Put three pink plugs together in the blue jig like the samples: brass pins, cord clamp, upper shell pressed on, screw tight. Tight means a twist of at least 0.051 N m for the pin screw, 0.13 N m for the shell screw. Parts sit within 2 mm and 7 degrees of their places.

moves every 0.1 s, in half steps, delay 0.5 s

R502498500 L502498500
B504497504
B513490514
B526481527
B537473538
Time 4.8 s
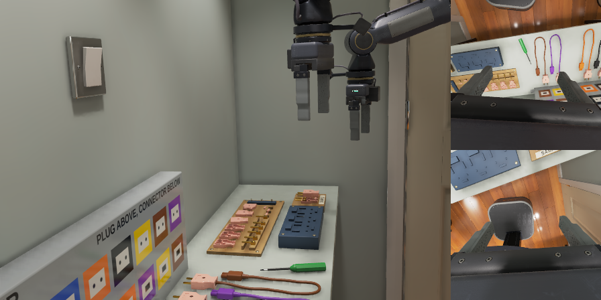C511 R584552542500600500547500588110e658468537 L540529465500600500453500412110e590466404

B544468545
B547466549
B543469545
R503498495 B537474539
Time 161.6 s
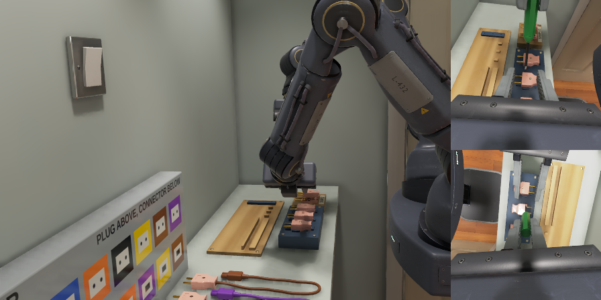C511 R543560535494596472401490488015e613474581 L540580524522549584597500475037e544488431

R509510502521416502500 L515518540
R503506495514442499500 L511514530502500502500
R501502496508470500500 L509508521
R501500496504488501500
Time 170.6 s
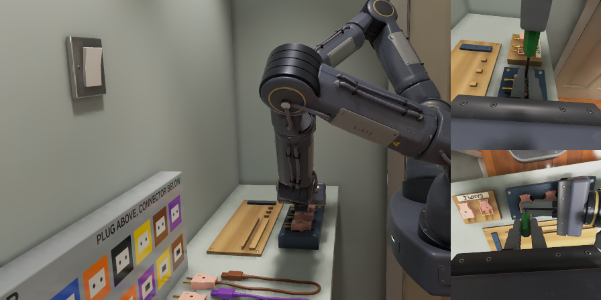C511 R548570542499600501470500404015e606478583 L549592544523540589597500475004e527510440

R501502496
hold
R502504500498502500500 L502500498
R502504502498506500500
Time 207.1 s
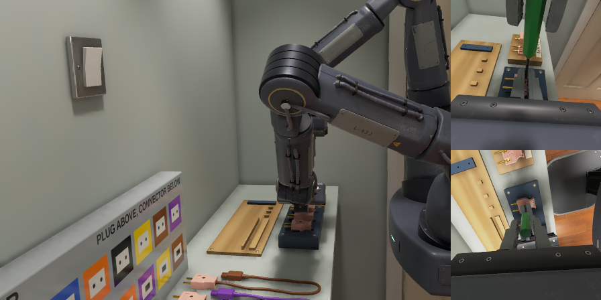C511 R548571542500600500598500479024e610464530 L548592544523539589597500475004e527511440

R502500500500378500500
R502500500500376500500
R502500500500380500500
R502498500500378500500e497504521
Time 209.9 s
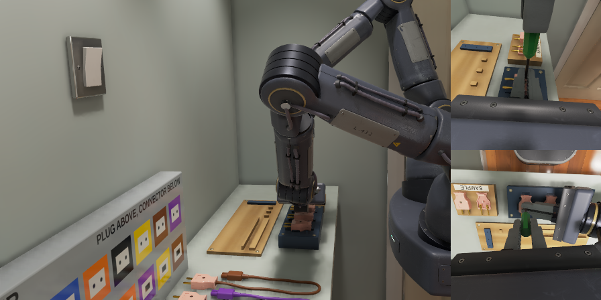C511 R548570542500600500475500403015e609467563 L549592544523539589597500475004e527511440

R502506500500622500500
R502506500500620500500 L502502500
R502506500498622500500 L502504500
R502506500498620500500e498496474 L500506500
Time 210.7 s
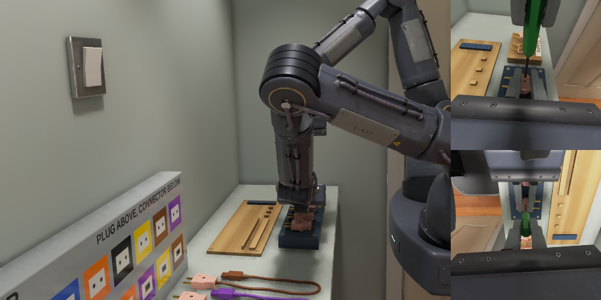C511 R548570542500600500407500537015e610465556 L549593543523540589597500475014e527511440

R502506500498620500500 L502502500
R502506500498622502500e498498464
R502506500500620500500
R502504500500622500500
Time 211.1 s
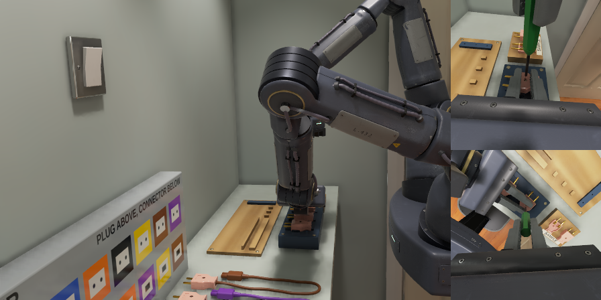C511 R548570542500600500469500595015e610464551 L548593544523540589597500475014e527512440

R502506500500620500500
R502506500500622502500
R502506500500624502500
R502506500500620502500e493506442
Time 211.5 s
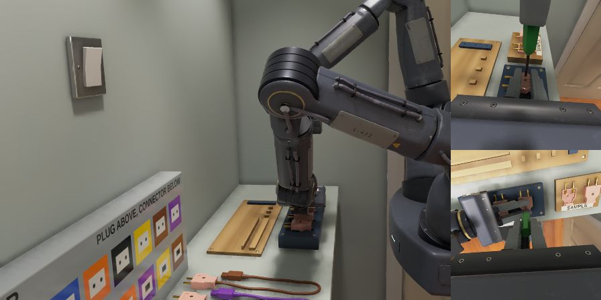C511 R548570542500600500552500585015e610464544 L549593544523540589597500475014e527512440

R502506500500620500500
R502504500500622500500
R502504500500622502500
R502504500500616502500
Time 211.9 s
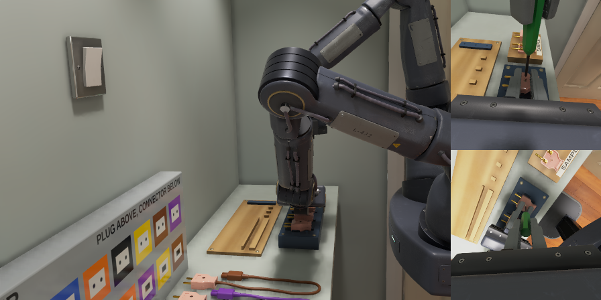C511 R548570542500600500599500515015e610464536 L548593544523540589597500475014e527512440

R502504500500576502500
hold
hold
hold
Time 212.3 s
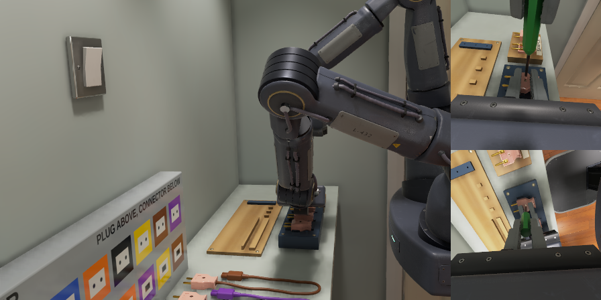C511 R548570542500600500576499435015e608466523 L548593544523540589597500475014e527512440

R502504500500532500500
R502504500500562500500
R502504500500576500500
R502504500500570502500
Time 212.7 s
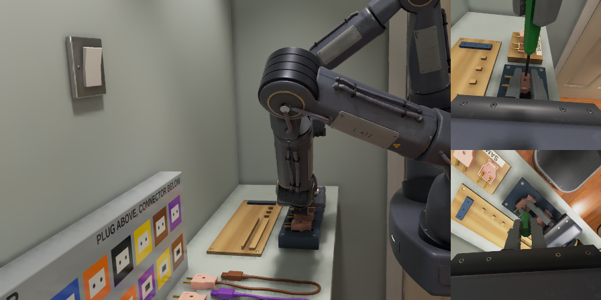C511 R548570542500600500552500414015e608467518 L548593544523540589597500475014e527512440

R502504500500546502500
hold
R502504500500506500500
hold
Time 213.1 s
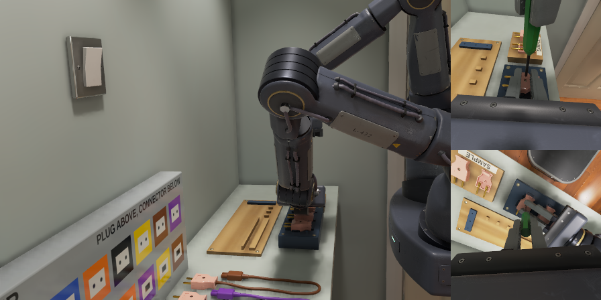C511 R548570542500600500519500402015e607469512 L548593544523540589597500475014e527512440

R502504500500506500500
R502504500500520500500
R502504500498534500500
R502504500498526500500
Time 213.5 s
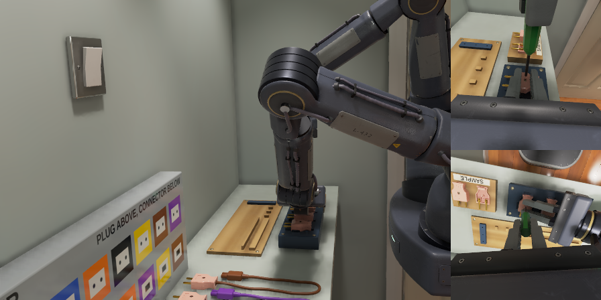C511 R548570542500600500500500400015e606471508 L548593544523540589597500475014e527512440

R502504500500512500500
hold
hold
R502502502498496500500
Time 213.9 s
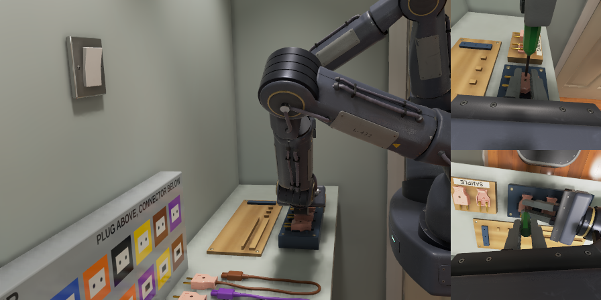C511 R548570542500600500488500401015e605472506 L548593544523540589597500475014e527512440

R502500502498490500500
R502498500500492500500
R504496499500494500500
R502494500500494500500
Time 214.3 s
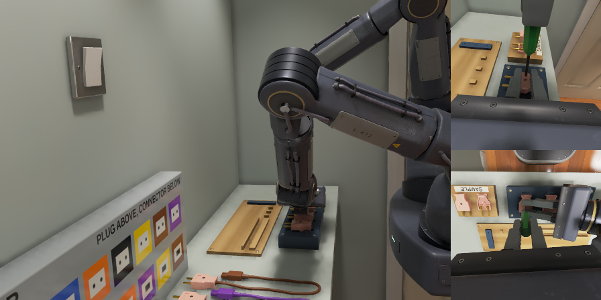C511 R548570542500600500484500401015e605472505 L548593544523540589597500475014e527512440

R502492500500492500500 L502502500500500500522
R502490500500488502500 L502498500
R502488502500482502500 L502494500
R502490502500468500500 L503486495
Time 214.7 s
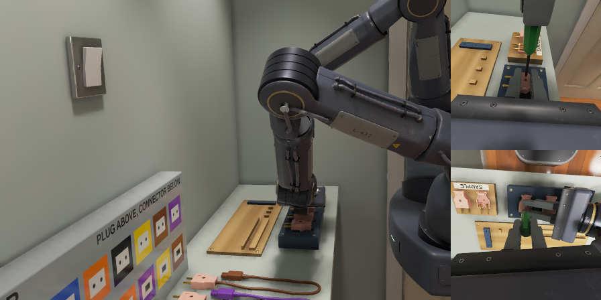C511 R548570542500600500490500400015e606472506 L548593544523540589597500475014e527512440

R502492500500450500500 L502482489
R502494498500424500500 L496486474
R501494496500402500500 L491494459
R501496494500392500500 L488498445
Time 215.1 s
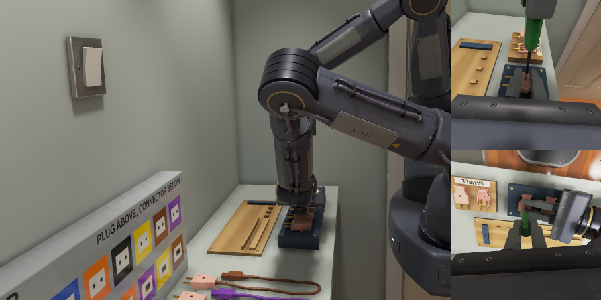C511 R548568542500600500499500400015e607471508 L548593543523540589597500475014e527511440

R501496494500392500500 L489498443
R500494492500390500500 L492498453
R500494492500388500500 L493498467
R500496490500392500500 L499500486
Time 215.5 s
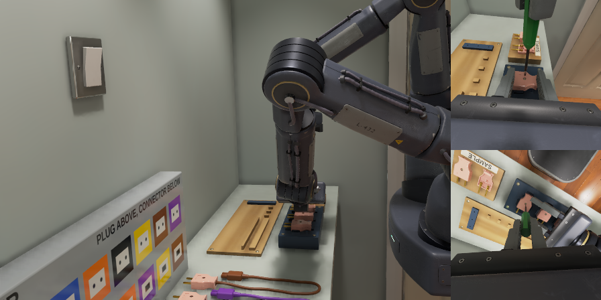C511 R548567542500600500550500414015e610467517 L547590538523540589597500475036e529507436

R500496490498392500500 L501500496
R499496488498390500500
R499494488500388500500
R499496486500390500500e495500524
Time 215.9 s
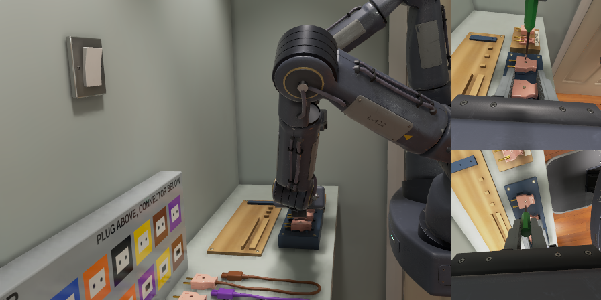C511 R548566540500600500597500477015e612464530 L545590528523540589597500475036e532504430

R498496484500388500500
R498496484500390500500
R499496486500388502500
R499498486500388500500
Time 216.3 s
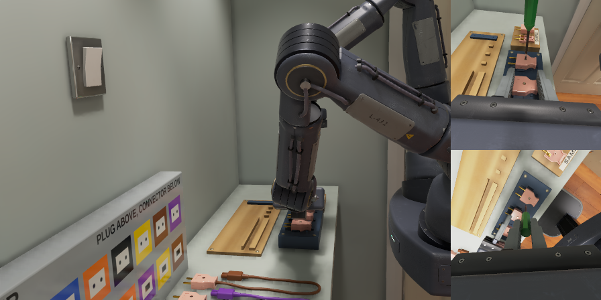C511 R547566537500600500584500554015e612463539 L545590528523540589597500475036e532504429

R499498486500388500500
R498498484500390500500
R499498486500390500500
R499498486500390500500e492504510
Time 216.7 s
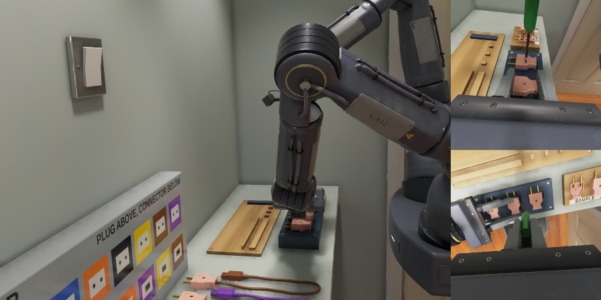C511 R546565534500600500518500598015e611463545 L545590528523540589597500475036e532504429

R499498486500386500500e492504508
R499500486500390502500e490504510
R499500488500390502500e489504515
R500500490500388500500e489506515
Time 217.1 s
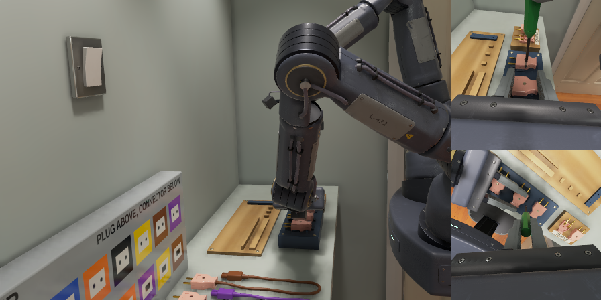C511 R545565531500600500441500581015e609464549 L545590528523540589597500475036e532504429

R500500492500388500500e489506515
R500500492500388500500e489506515
R501500494500386500500e489506515
R501502494498390500500
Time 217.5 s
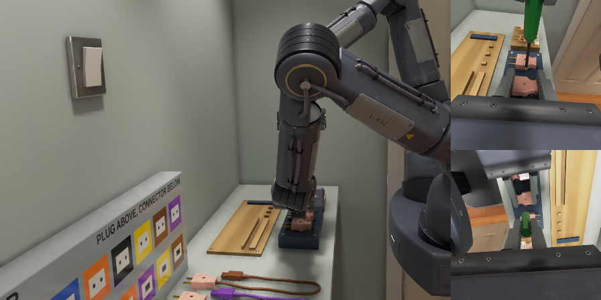C511 R545565528500600500401500512015e608465551 L545590528523540589597500475036e532504429

R501504496498394500500
R502504498500416500500
R502502500500446502500
R502500500500474502500
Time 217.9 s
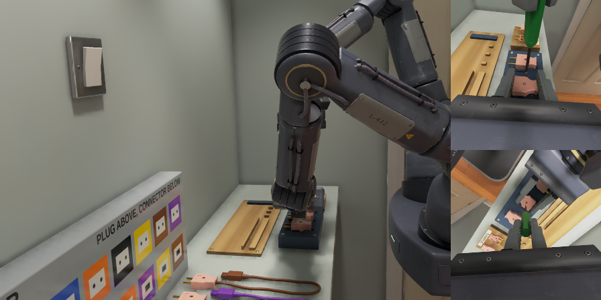C511 R544565527500600500424500435015e606466554 L545590528523540589597500475036e532504429

R502498500500492500500
hold
R502498500500500500500
hold
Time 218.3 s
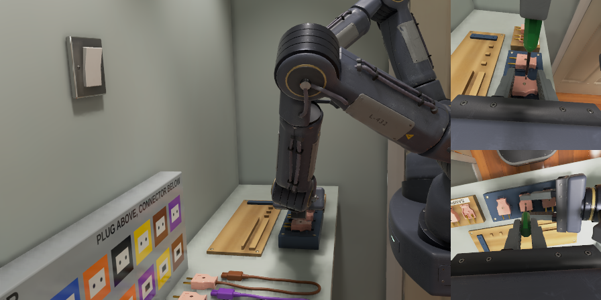C511 R544566526500600500474500403015e604467557 L545590528523540589597500475036e532504429

hold
R502506500500484500500 L502502500500498500476
R502512500500470502500
R502514500500478502500 L500504498
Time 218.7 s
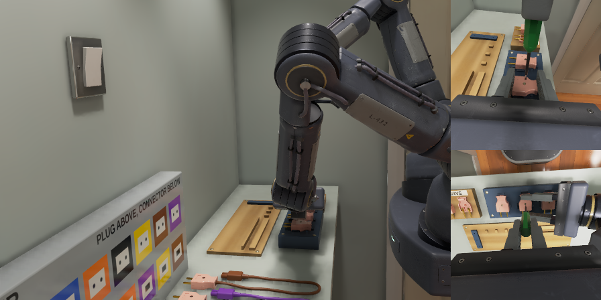C511 R544566526500600500478500402015e604467558 L545590528523540589597500475036e532504429

R502510500500490500500
R502506500 L502502500
hold
hold
L502498500498500500494
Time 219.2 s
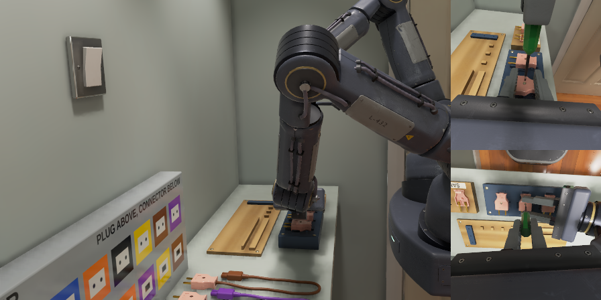C511 R544568526499600500492500400015e603468558 L544591528522540589597500476012e532504429

hold
hold
hold
hold
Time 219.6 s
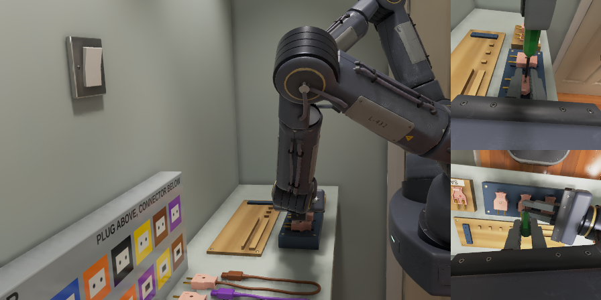C511 R544569526500600500493500400015e602468558 L544591528522540589597500476012e531505429

R502502500 L502502500
R502504502
R502504502 L502502502
R503502503 L503500503
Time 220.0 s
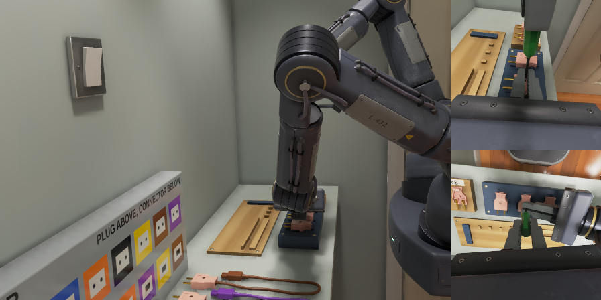C511 R544569526500600500493500400015e602468558 L544591527522540589597500476004e532504429

L501498504
R503502503 L501498504
R503502503 L501500504
R503502503 L503500503
L503500503
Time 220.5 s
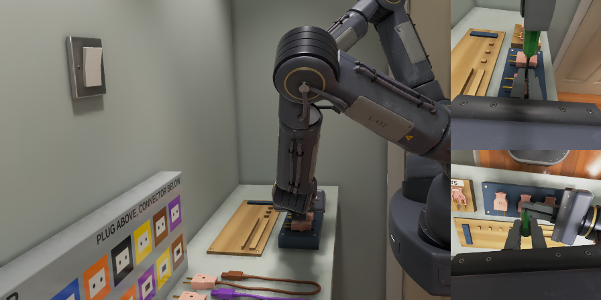C511 R544569526500600500493500400015e602468558 L544592528522540589597500476004e531505429

R503502503
R502502502502502500500
R502504500502506500500 L502500500
R502504498502508500500
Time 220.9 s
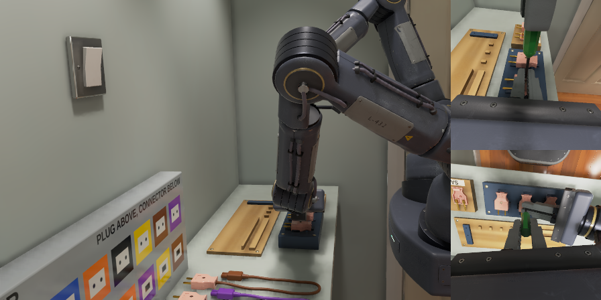C511 R544570527499600500493500400015e602468558 L544592528522540589597500476004e531505430

R502504498500514500500 L502500498
R502504498500526500500
R502504500500534500500
R502504500500524500500
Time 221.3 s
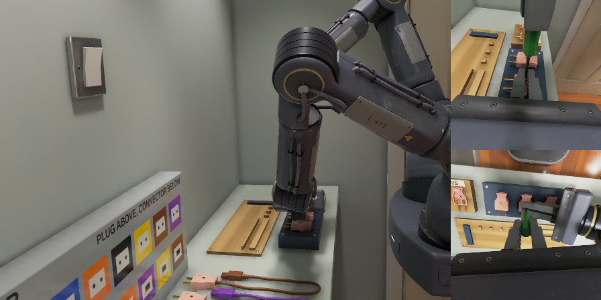C511 R544570527500600500491500400015e602468558 L544592528522540589597500476004e531505430

R504504499500510500500
hold
hold
R502504500500548500500
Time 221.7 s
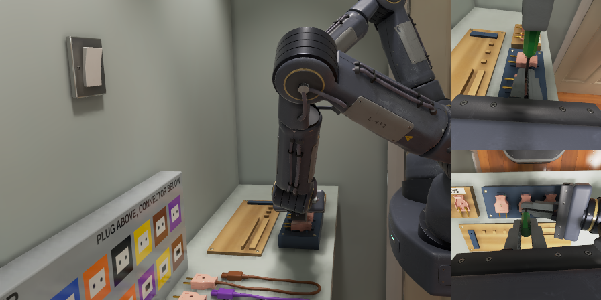C511 R544570526500600500475500403015e602468557 L544592528522540589597500476004e531505430

R502504500500596500500e503494475
R502504500500616500500
R502504500500618500500
R502504500500622500500
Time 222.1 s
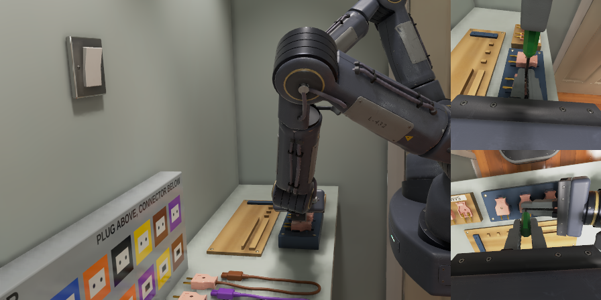C511 R544570526499600500471500404015e602468557 L544592528522540589597500476004e531505430

R502504500500622500500
R502504500500620500500
R502504500498618500500e505494468 L502498500
R502504500500618502500
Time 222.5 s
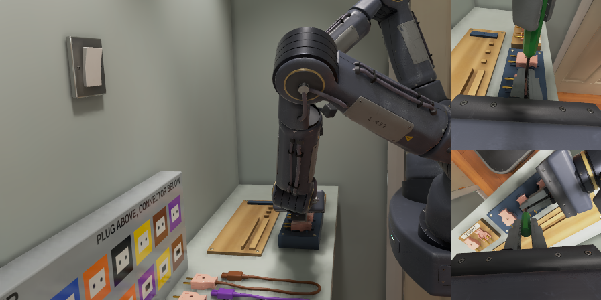C511 R544570526500600501414500449015e603467552 L544592528522540589597500476004e531505430

R502504498500618502500
R502504500500620500500
R502504500498618500500
R502504500498620502500
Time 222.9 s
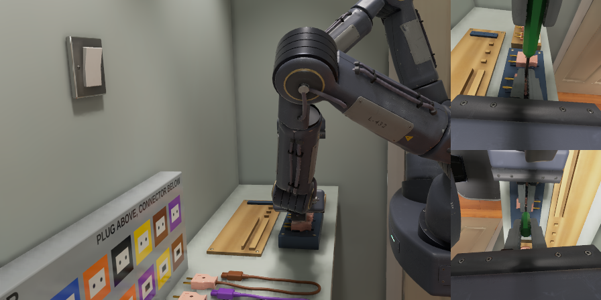C511 R544570526501600500406501533015e604466547 L544592528522540589597500476004e531505430

R502504500500622502500e505500456
R502504500500622500500
R502504500500616500500
R502504500500588502500
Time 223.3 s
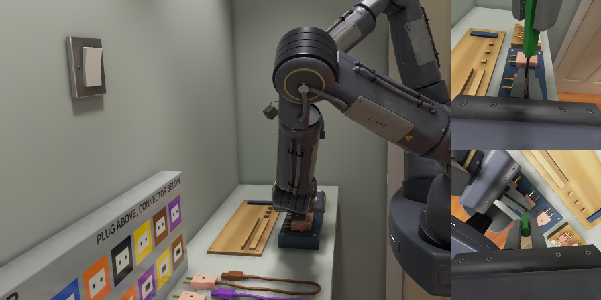C511 R544570526501600500461500592015e605465541 L544592528522540589597500476004e531505430

R502504500500560502500
R502504500500544500500
R500504500500542500500e499504476
R502504500500540502500
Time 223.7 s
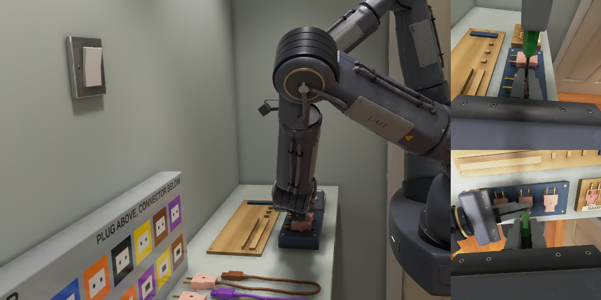C511 R544570526501600500544500590015e607465532 L544592528522540589597500476004e531505430

R502504500500546502500
R502504502498572502500
R502504502500602500500
R502504500500616500500e502514434
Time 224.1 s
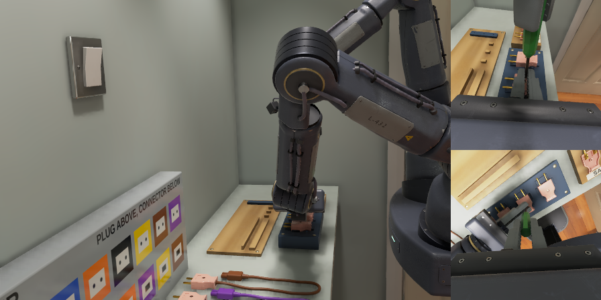C511 R544570526501600500573500568015e607465528 L544592528522540589597500476004e531505430

R502504500500620500500
R502504500502618502500
R502504500502620502500
R502504500500620500500
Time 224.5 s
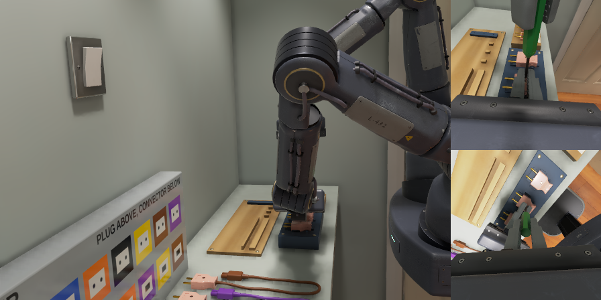C511 R544570526500600499597500524015e608466522 L544592528522540589597500476004e531505430

R502504502500620500500
R502504500502618500500
R502504500502610500500
R502504500500570502500
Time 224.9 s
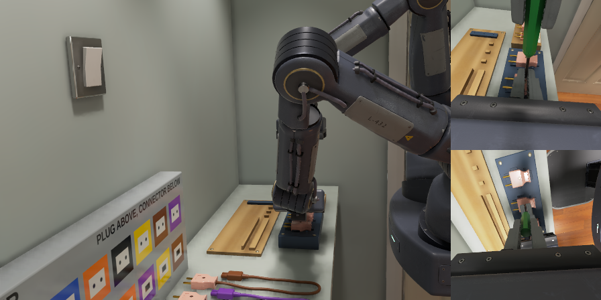C511 R544570526500600500582500443015e609470508 L544592528522540589597500476004e531505430

R504504499500528502500
hold
R502504502500502500500
R502504502500500500500
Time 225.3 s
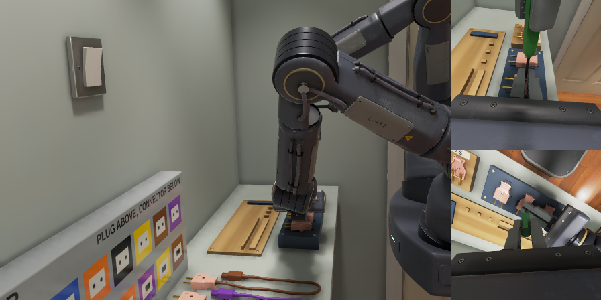C511 R544570526500600500513500401015e608477495 L544592528522540589597500476004e531505430

R502504502500492500500 L502500500
R502504500500484500510 L502502500
R502504500500486500509
hold
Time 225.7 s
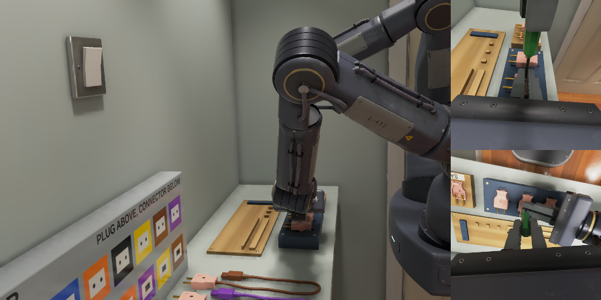C511 R544570526499600500500500400015e608479493 L544592528522540589597500476004e531505430

hold
R502502502 L502502500500500500500
hold
R502498502500492500500
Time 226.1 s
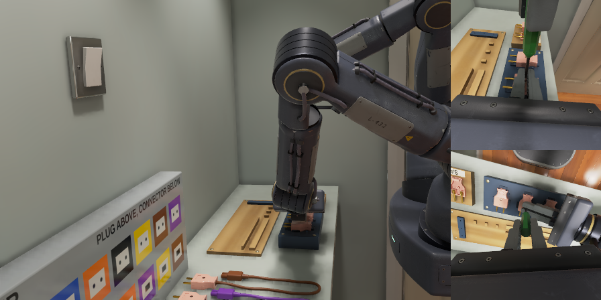C511 R544570526500600500508500400015e608478494 L544592528522540589597500476004e531505429

R502496500500450500500
R502496500500406500500e502472547
R500496502500382500500
R502498502500376500500
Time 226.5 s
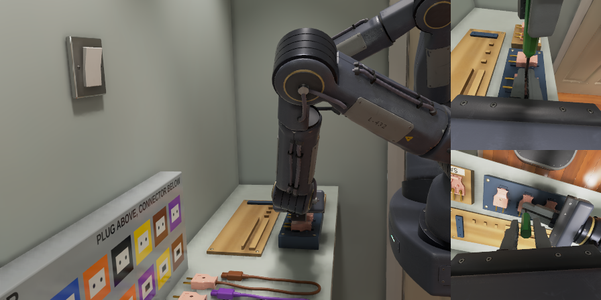C511 R544570526500600500509500400024e608478494 L544592528522540589597500476004e531505429

R502498500500376500500
R502498500500378500500
R502498502500378500500
R502500502500378500500
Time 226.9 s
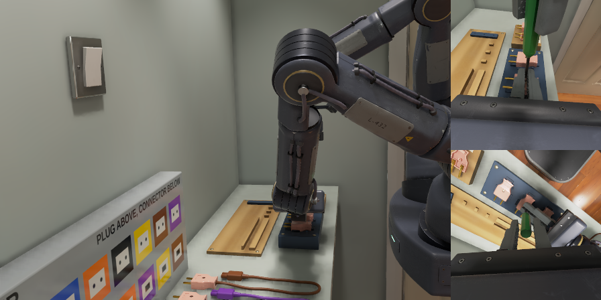C511 R544570526500600500560500420024e608473502 L544592528522540589597500476004e531505429

R502500502500378500500e494490555
R502498500500376500500
R502498500500378500500
R502498500500376500500
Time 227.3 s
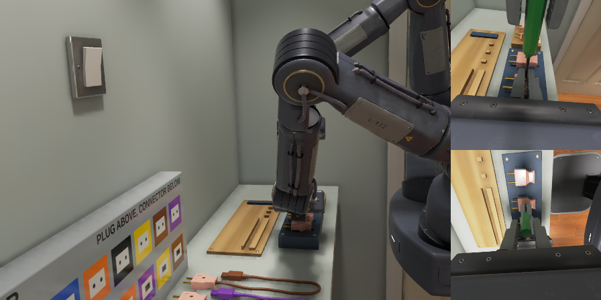C511 R544570526500600500600500499024e609467517 L544592528522540589597500476004e531505429

R502500502500380500500
R502500502500380500500
R502500500500376500500e491500535
R502498500500378500500
